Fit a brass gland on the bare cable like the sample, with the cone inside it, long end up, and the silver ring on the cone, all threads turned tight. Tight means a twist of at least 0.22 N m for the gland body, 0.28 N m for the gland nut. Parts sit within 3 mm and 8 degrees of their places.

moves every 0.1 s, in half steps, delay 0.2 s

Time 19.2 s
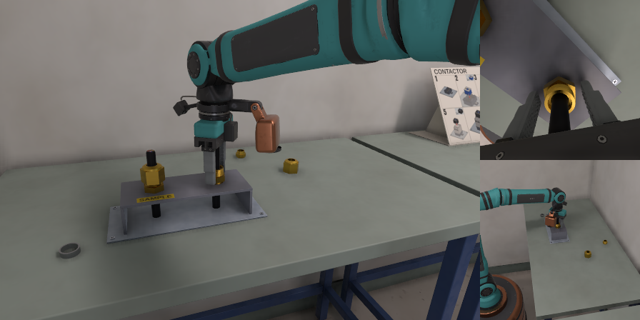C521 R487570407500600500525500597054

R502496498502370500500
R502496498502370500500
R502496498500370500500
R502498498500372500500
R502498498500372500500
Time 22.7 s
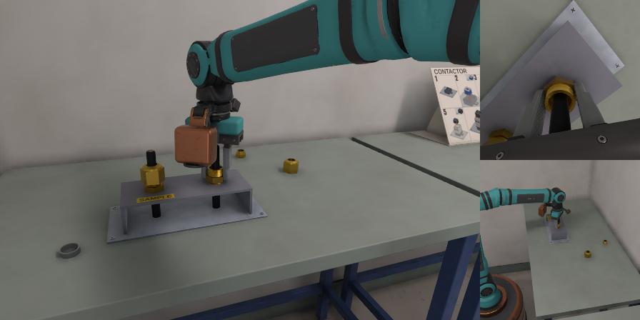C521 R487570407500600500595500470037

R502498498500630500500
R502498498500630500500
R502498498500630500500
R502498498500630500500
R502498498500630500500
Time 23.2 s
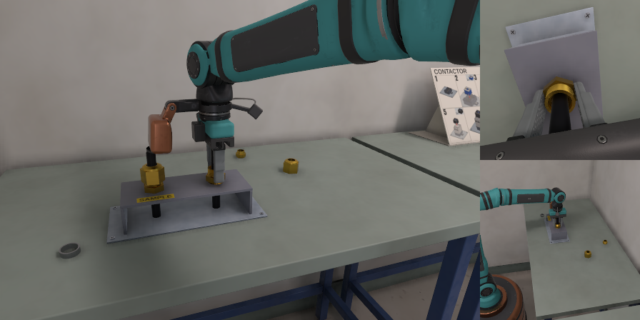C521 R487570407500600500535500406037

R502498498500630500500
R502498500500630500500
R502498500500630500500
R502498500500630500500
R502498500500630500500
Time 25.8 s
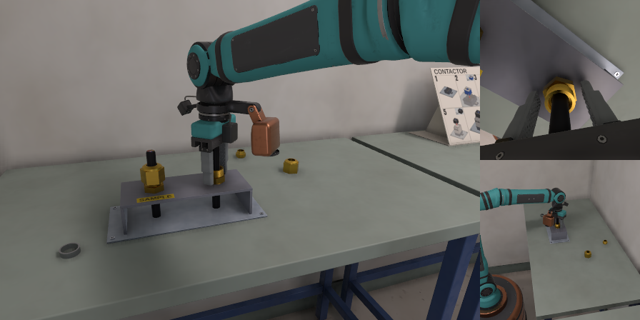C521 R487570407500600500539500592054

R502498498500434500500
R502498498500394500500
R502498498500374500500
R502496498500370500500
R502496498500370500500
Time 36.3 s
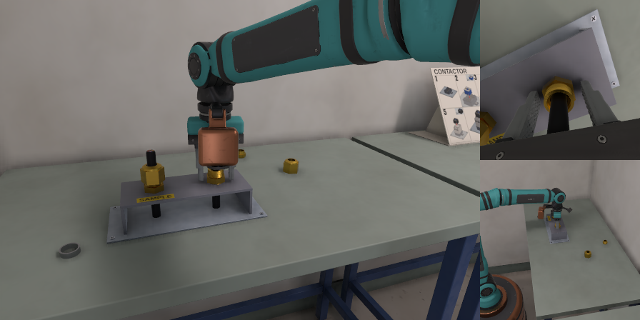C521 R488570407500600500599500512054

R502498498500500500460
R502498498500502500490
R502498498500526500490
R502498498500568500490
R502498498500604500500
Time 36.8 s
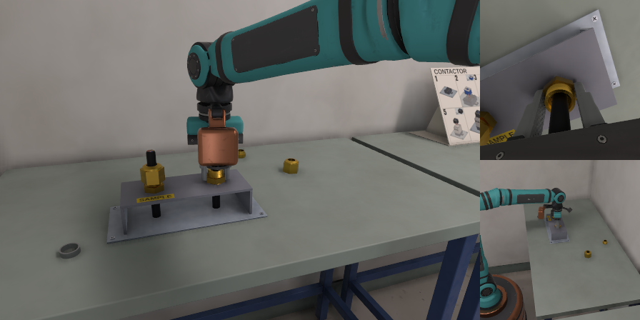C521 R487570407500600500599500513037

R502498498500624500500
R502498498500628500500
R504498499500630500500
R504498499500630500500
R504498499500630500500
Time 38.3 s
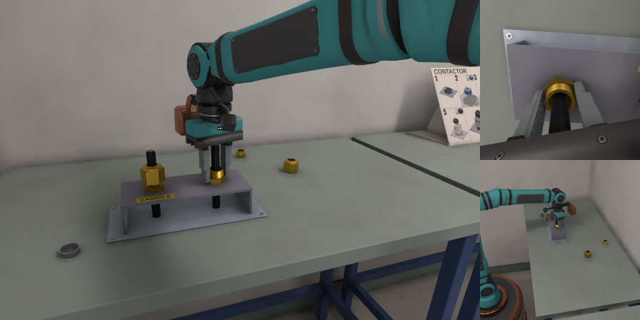C521 R487571407500600500413500450037

R502498498500630500500
R502498498500630500500
R502498498500628500500
R502498498500628500500
R502498498500630500500
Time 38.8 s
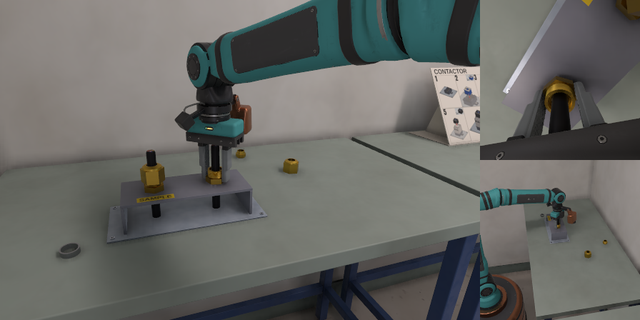C521 R487571407500600500412500547037

R502498498500630500500
R502498498500630500500
R502498498500630500500
R502498498500606500500
R502498498500562500500
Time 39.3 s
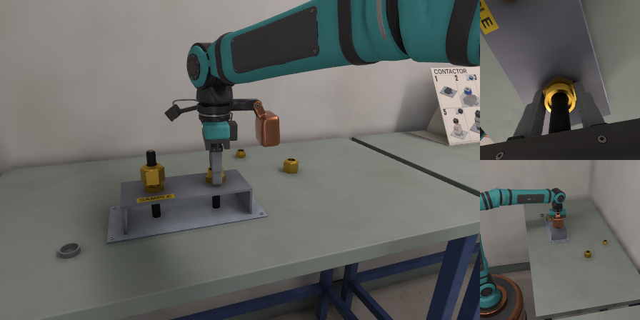C521 R487571407500600500482500598037

R502498498500524500500
hold
hold
hold
hold
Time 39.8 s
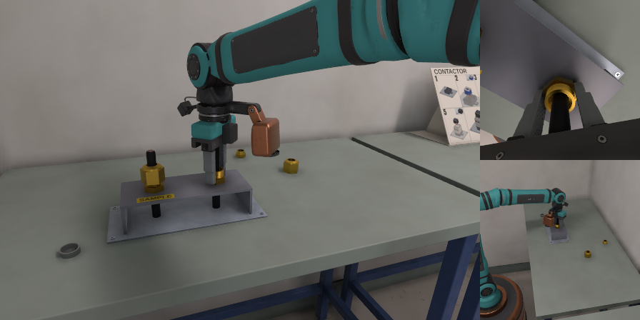C521 R487571407500600500539500592037

hold
R502500498
hold
hold
R502500498500500500517
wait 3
R502496498500476500500
R502496498500432500500
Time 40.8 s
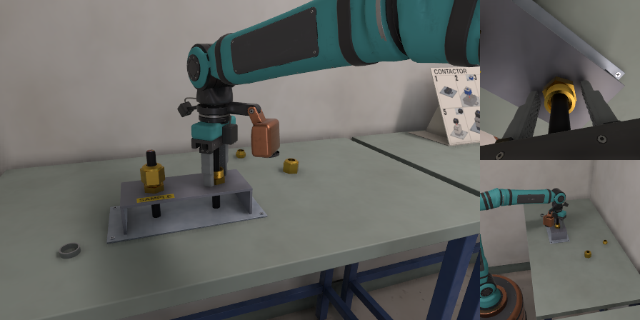C521 R487571407500600500539500592054

R502496498500394500500
R502498498500376500500
R502498498500372502500
R502498498502370502500
R502496498502370502500
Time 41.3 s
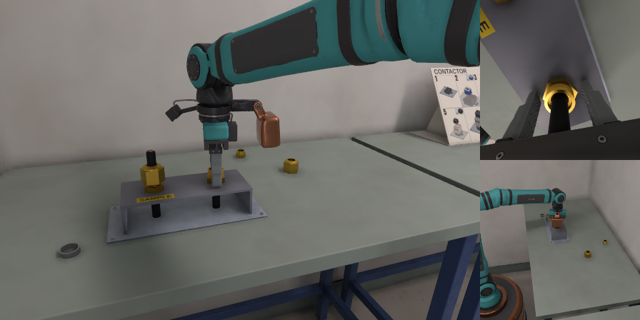C521 R487571407500600499478501597054

R502496498502370500500
R502498498500370500500
R502498498500370500500
R502498498500370500500
R502496498502370502500
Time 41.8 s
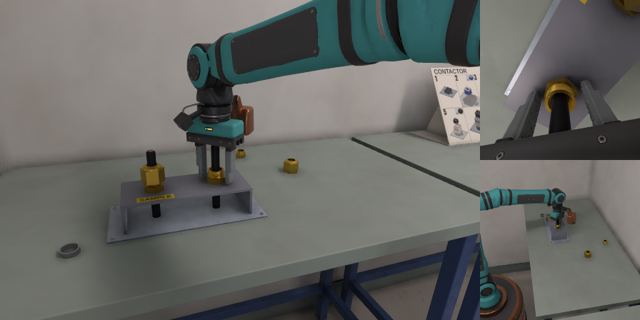C521 R487571407500600500406500533054

R502496498500370502500
R502496498500372502500
R502498498500372500500
R502498498500370500500
R502498498500370500500
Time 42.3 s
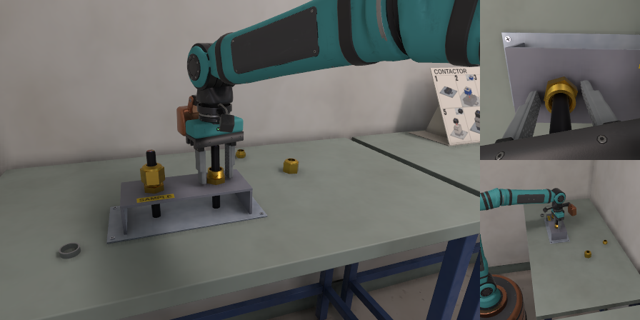C521 R487571407500600500422500438054

R502498498500370502500
R502498498500370502500
R502496498500370502500
R502496500500370500500
R502498498500372500500
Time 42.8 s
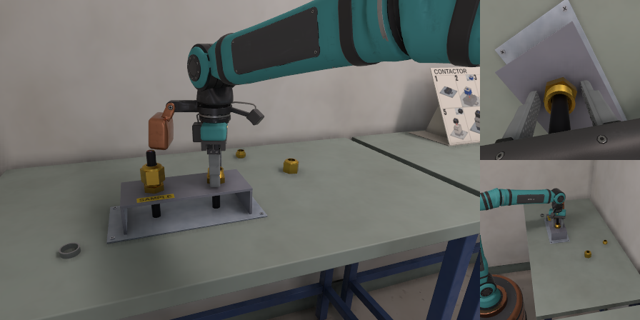C521 R488571407500600500511500401054

R502498498500372500500
R502498498500370500500
R502496498500370500500
R502498500500370500500
R502496498500394500500
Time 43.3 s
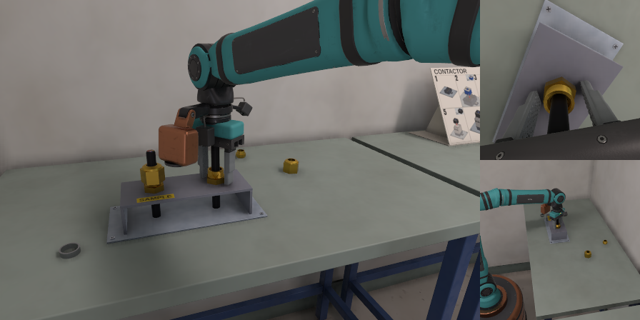C521 R488571407500600500585500447054

R500498498500438498500
R500496498500476498500
hold
R502498498500500500460
R502498498500502500460
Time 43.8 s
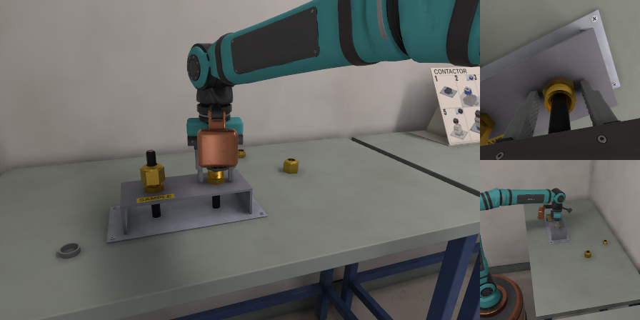C521 R487571407500600500599500513054

R502498498500502500460
R502498498500500500490
R502498498500524500490
R502498498500568500490
R502498498500608500500
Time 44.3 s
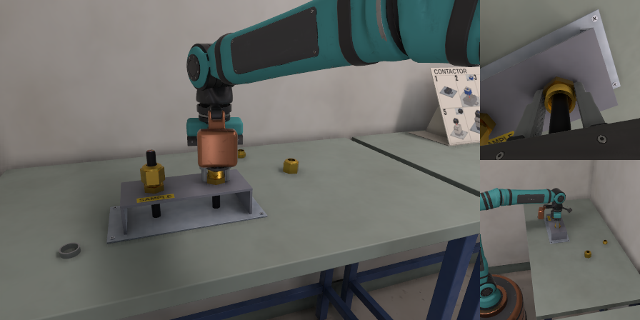C521 R487571407500600500599500512038

R502498498500626500500
R502498498500630500500
R504498499500630500500
R504498499500632500500
R504498499500632500500
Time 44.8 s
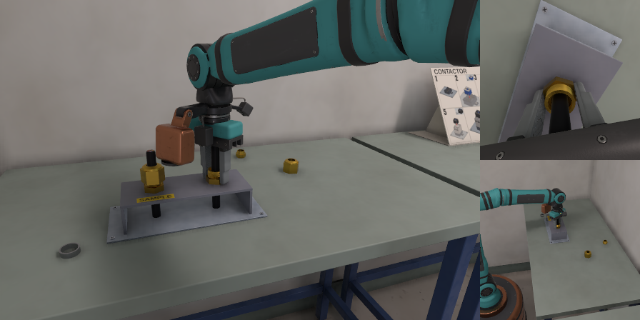C521 R487571407500600500575500434037

R502498498500632500500
R502498498500470500500
hold
hold
hold
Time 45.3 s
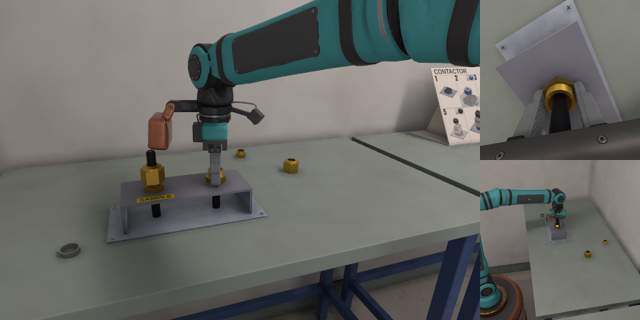C521 R487571407499600500515500401038

hold
R502498498500500502510
R502498498500500502508
hold
hold
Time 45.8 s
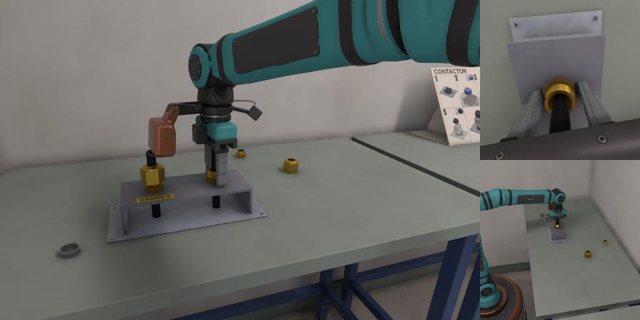C521 R487571407499600499546500411047

R502494498
R502492498502500498500
R502488498502500498460
R502490498502500498460
R502492498502500500490
R502492498500500500490
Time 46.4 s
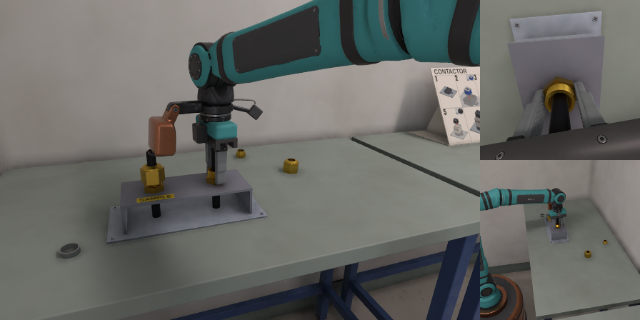C521 R487571407499600500546500411038

R502492498500514500490
R502492498500554500500
R502492498500596500500
R502492498500622500500
R502492498500628500500
R502492498500630500500
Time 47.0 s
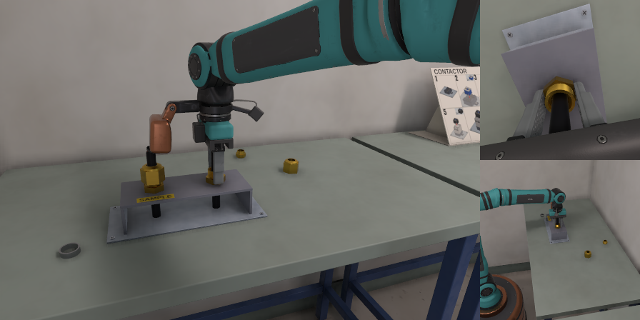C521 R487571407499600500520500402037

R502492498500632500500
R502492498498632500500
R502492498498632500500
R502492498498630502500
R502492498500630502500
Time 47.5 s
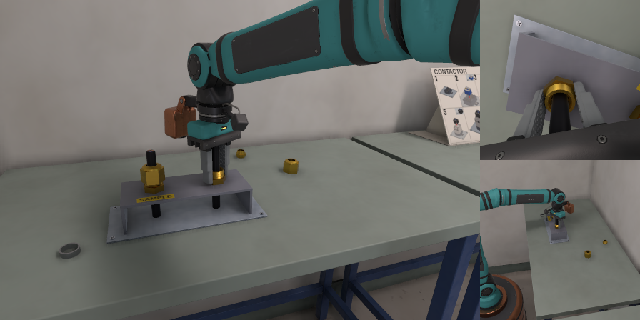C521 R487571407499600501435500424037

R502492498500630500500
R502492498500632500500
R502492498500632500500
R502492498500632502500
R502492498500630502500
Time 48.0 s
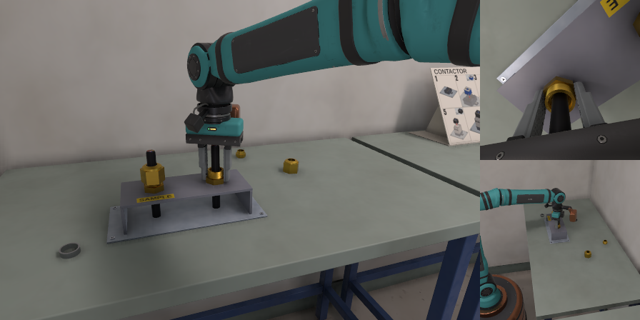C521 R487571407500600500403500525037

R502492498500622502500
R502492498500596502500
R502492498500564500500
R502492498500532500500
R502492498500514500500
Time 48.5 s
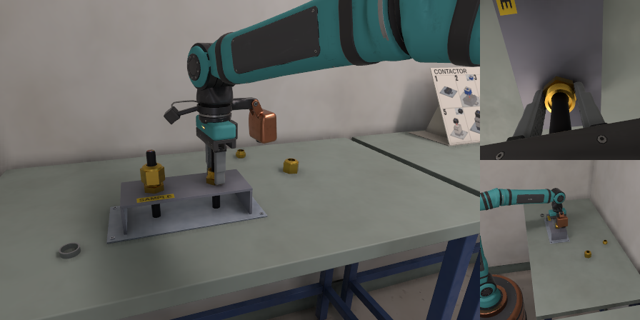C521 R487571407500600500463499593037

hold
hold
R502492498500502500525
hold
hold
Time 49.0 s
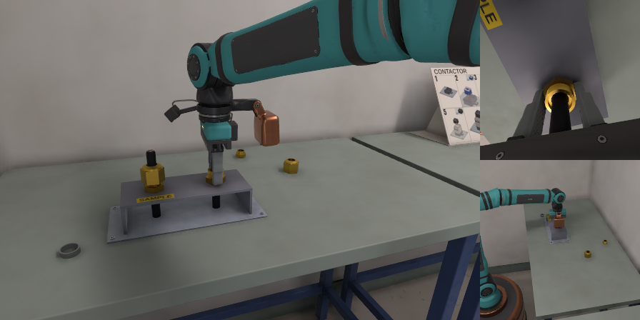C521 R487571407500600500476499597037

hold
R502498498
R502478498500498500500
R502448498500494500500
R504420501502482500500
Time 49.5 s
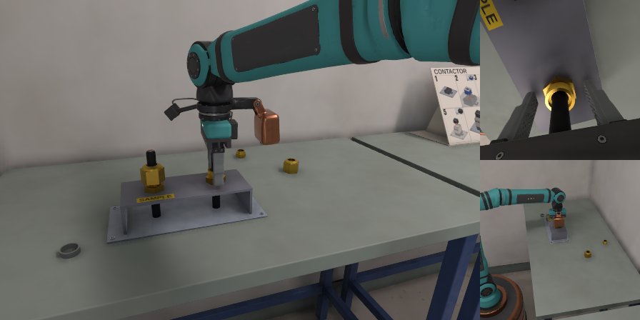C521 R487570407500600500477500597062

R505406505502468502500
R508408513506458503500
R509414523512456504500
R513428538518456504500
R517438551522458503500
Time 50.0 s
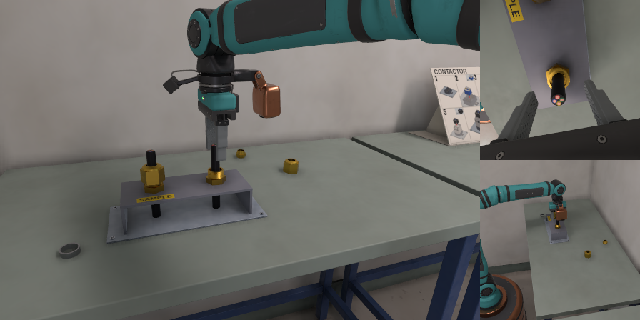C521 R488555408499600502461498592062

R521454566524458503500
R522468574524460501500
R524482578524460501500
R523494580524460499500
R523504580524460499500
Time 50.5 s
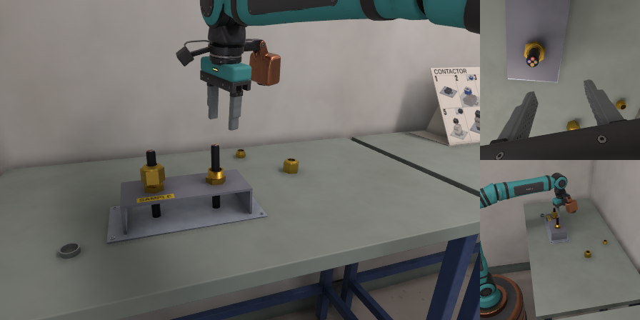C521 R491543419494599514436486575062

R524510578527460498500
R522518578527460496500
R522522578527462496500
R520526577527462494500
R520528575529462494500
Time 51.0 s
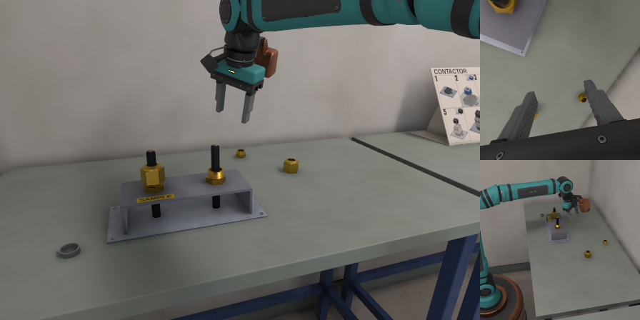C521 R496543438488594530414475545062

R518532573529462492500
R516534571530464490500
R514536571530464488500
R512538570530464488500
R512542570530466486500
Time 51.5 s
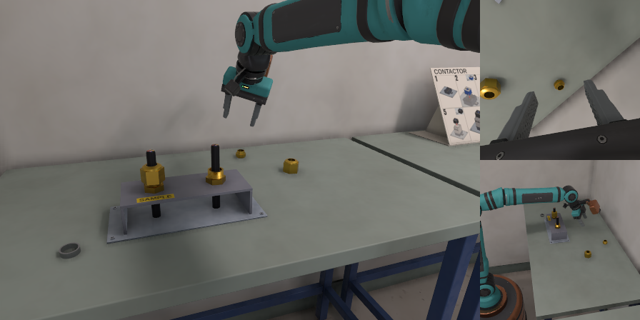C521 R500550455482588545404474512062

R511544568530466486500
R509546566530468484500
R507548564530468484500
R505556565528472486500
R501564567526476487500
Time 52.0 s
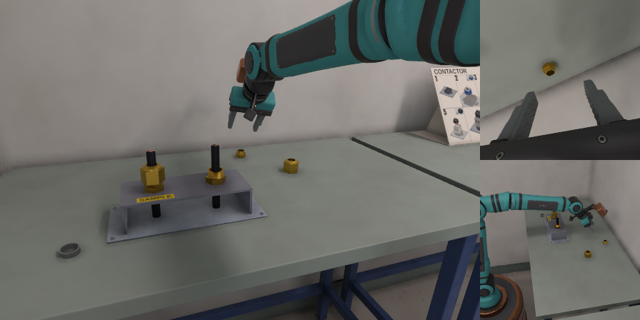C521 R502559471477578558403486481062

R498560560519484493500
R496550544511492495500
R497528522
hold
R500500500
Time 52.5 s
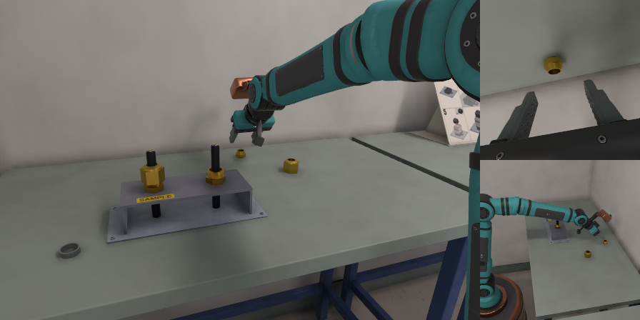C521 R502571484474570566407499464062

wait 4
R500496498
hold
hold
hold
R500518512
R498538526
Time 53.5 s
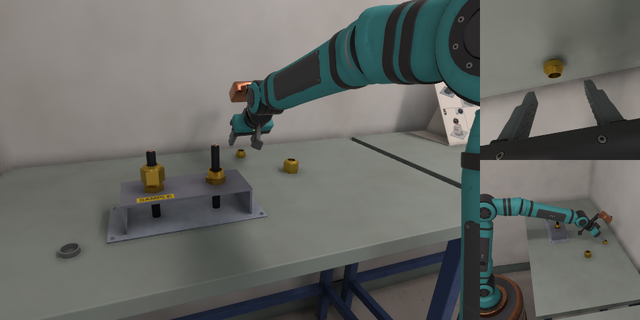C521 R501574486474570567407500464062

R497550534
R496544530
R495532520
R496524514
R497512508
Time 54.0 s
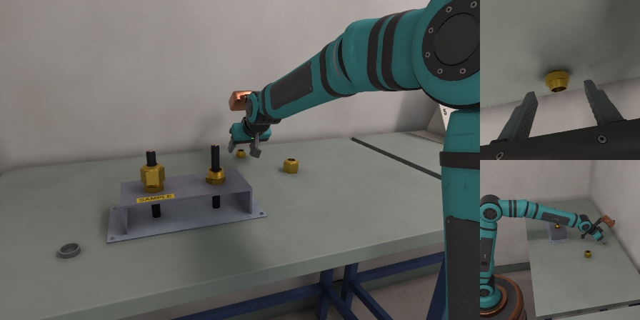C521 R501582492474570567407499464062

hold
hold
R502498498500500500460
R502498498500500500460
R502498498500500500460
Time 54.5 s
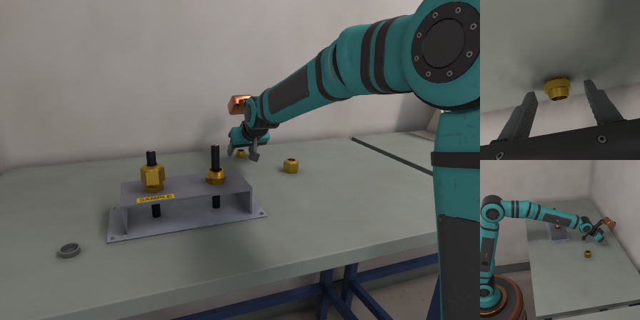C521 R500585493474570567407500464062

R500496498500500500467
hold
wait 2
R502472488
R499444476
R495416449500496500500
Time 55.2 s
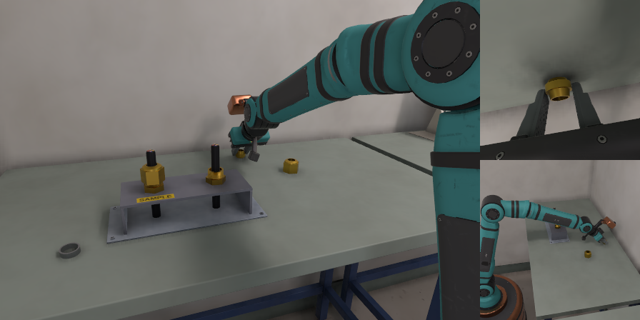C521 R500585493474570567407500464032

R490408426500492500500
R487410407500488500500
R484418395498488500500
R483424389498488500500
R482430384498486500500
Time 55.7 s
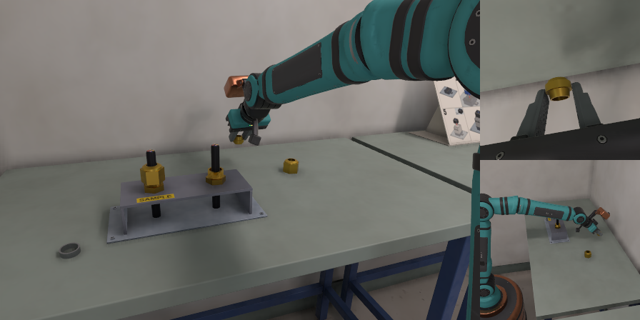C521 R498568480471570565409500459032

R484434383500486500500
R482438380500486502500
R482442380500486502500
R481446378498486500500
R481448376500486500500
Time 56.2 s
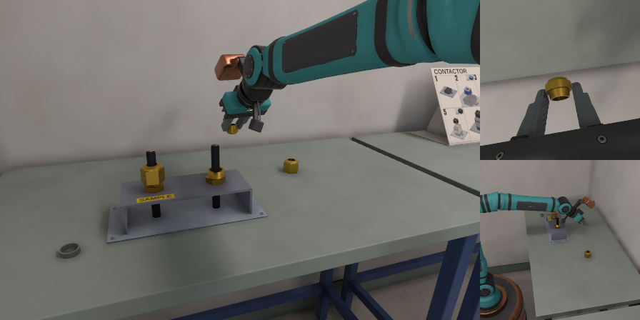C521 R494553454465570562413500451032

R481452374500486500500
R481456372500486502500
R481464372500488502500
R482478380500490502500
R485492393500492500500
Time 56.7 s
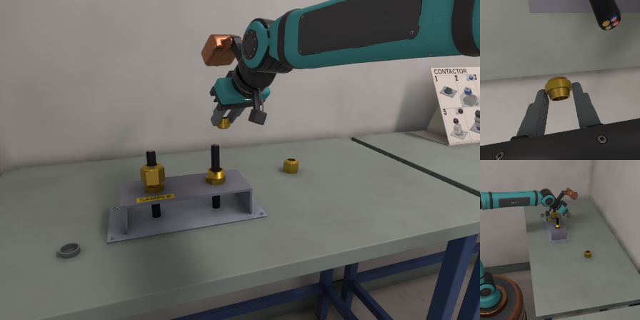C521 R489543427459570558419500442032

R488510426
R494520459
R496518485
R499510496
hold
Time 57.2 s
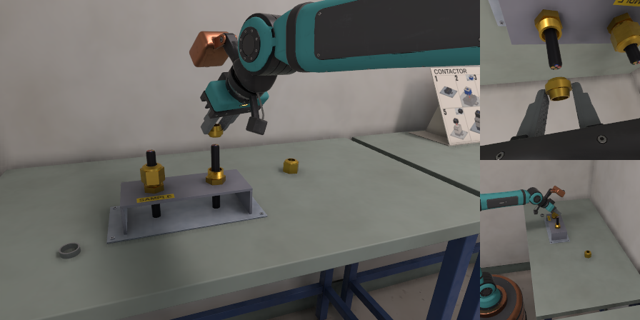C521 R486544409456570557421500438032

hold
hold
R503508496
R503518496
R503532496
R500540498
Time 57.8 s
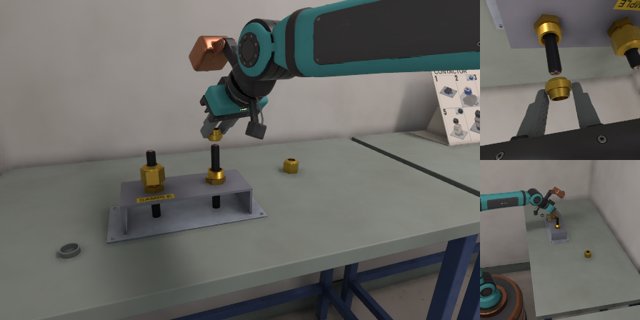C521 R486545409456570556421500438032

R500552498
R500558498
R500552498
R500538498
R502520498
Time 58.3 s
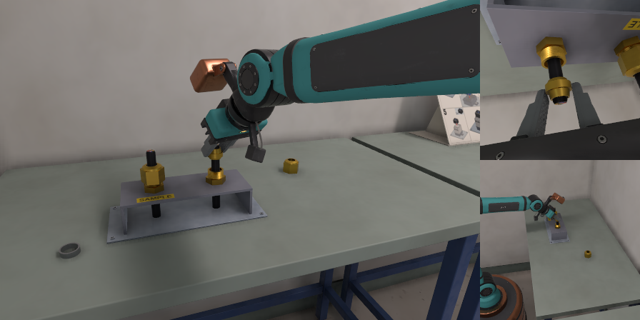C521 R486556409456570556421500438032

R502506498
R502500498
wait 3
R500498498
R500500498
R500504498
R500508498
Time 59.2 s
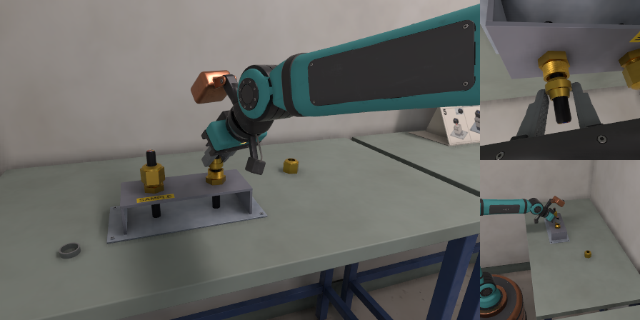C521 R486561409456570556421500438032

R500510498
R500510498
hold
hold
hold
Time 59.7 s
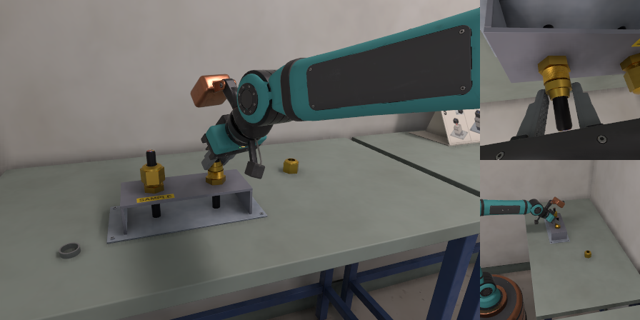C521 R486563409456570556421500438032

R502500498500500500530
hold
hold
R500496498
R500492498
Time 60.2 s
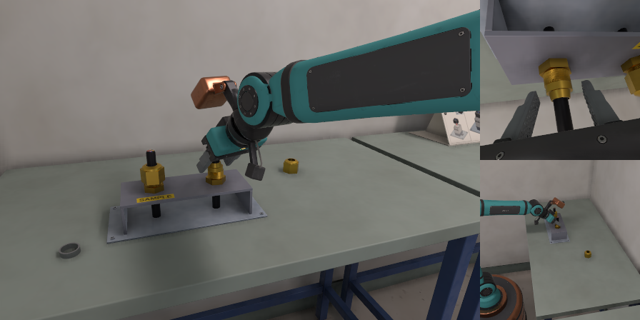C521 R486563409456570556421500438057

R500466498
R499438496
R490408484500498500500
R476396470498494500500
R451410445498488498500
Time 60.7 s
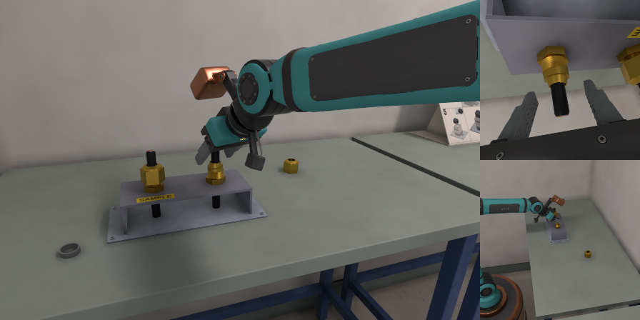C521 R486559409456570556421500438062

R428434421498480498500
R410470405499476496500
R405496398496474497500
R403524400496474497500
R404542404496474499500
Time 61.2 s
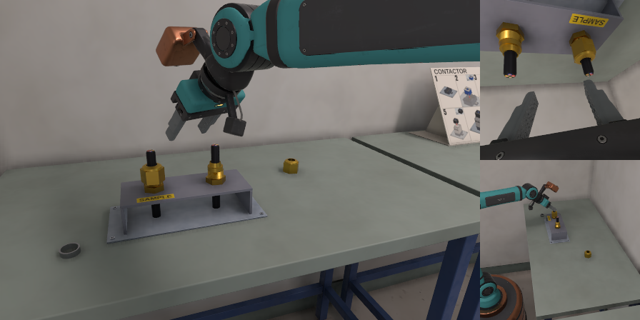C521 R472542394451572550429501430062

R406560408498474500500
R409572415498474500500
R412584421498474500500
R415590428498474502500
R420594438498478502500
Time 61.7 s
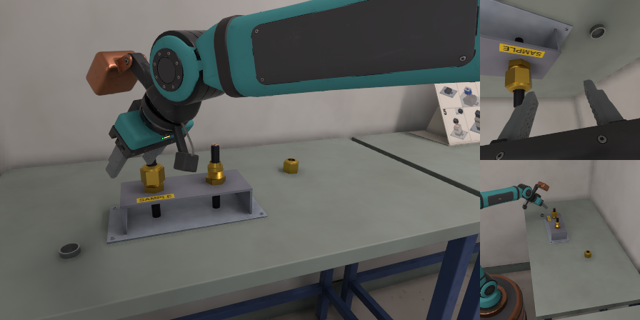C521 R451553375444573539444501417062

R428592452500482502500
R446576468500488502500
R464556483
R483528494
hold
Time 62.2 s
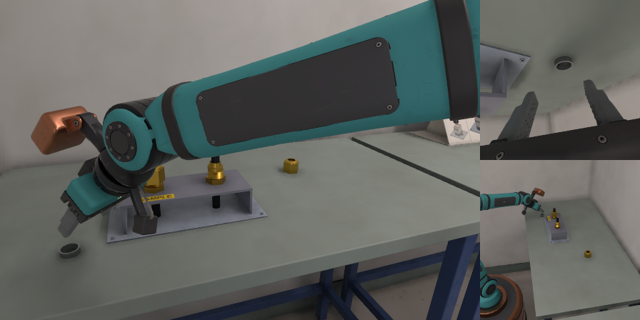C521 R435572364439573531456501410062

R500500498
hold
hold
R483514504
R464530509
R456546514
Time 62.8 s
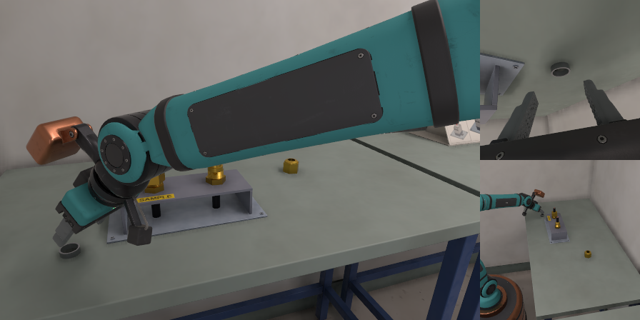C521 R434575363439573530456500410062

R462550515
R474542511
R483532508
R492518503
hold
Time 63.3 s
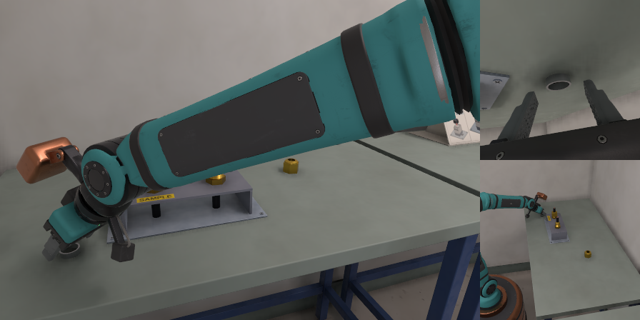C521 R425585366439573530456500410062

R500498498
R502496498500500500460
R502496498500500500460
R502496498500500500460
R502496498500500500468
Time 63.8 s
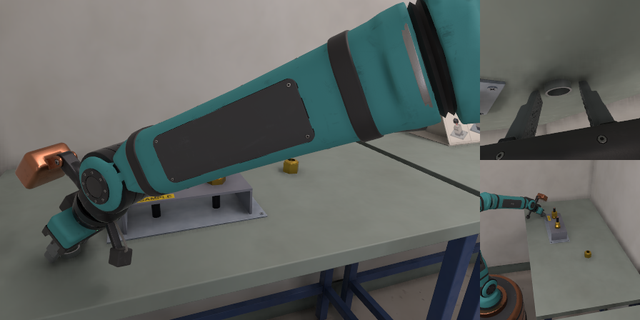C521 R424586367439573530456500410039

hold
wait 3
R508470503
R519440511500502500500
R535406521500508500500
R552390531498514498500
